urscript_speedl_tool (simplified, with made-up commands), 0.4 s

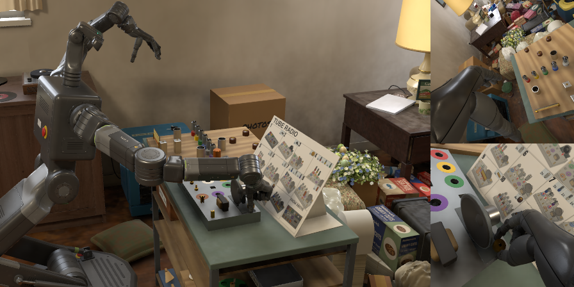R 130 941 1686, -15 98 10, 58 0 82, 5, tips 4 32 125, 25 59 125, 7 45 70, -10 42 62, -22 41 56. L -289 602 2330, 0 100 0, -88 0 -47, 96, tips 15 12 123, 21 -106 124, 4 -106 125, -13 -107 122, -28 -104 102. Base. Camera 1006, 0 39 92, 100 -1 0

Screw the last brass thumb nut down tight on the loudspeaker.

right: speedl(in_tool([0.000, 0.000, 0.000, 0.00, 0.00, 0.00]), a=5)
right: rq_move(254)
right: set_thumb([0.008, 0.002, -0.006])
right: set_index([-0.009, 0.000, -0.001])
right: set_middle([0.000, 0.000, 0.000])
right: set_ring([0.000, 0.000, 0.000])
right: set_little([0.000, 0.000, 0.000])
left: speedl(in_tool([0.000, 0.000, 0.000, 0.00, 0.00, 0.00]), a=5)
left: rq_move(0)
left: set_thumb([0.000, 0.000, 0.000])
left: set_index([0.000, 0.000, 0.000])
left: set_middle([0.000, 0.000, 0.000])
left: set_ring([0.000, 0.000, 0.000])
left: set_little([0.000, 0.000, 0.000])
set_base([0.000, 0.000, 0.000])
